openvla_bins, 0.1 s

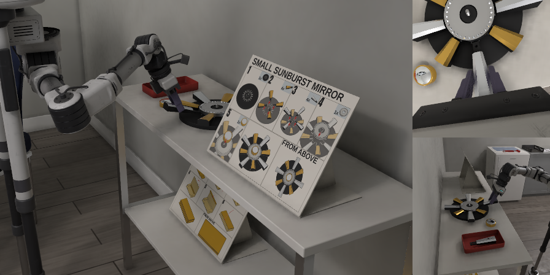R -90 -101 1857, 38 77 52, 41 37 -84, 32. Base. Camera 698, 0 -92 -39

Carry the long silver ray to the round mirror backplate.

128 128 128 128 128 128 0 128 128 128
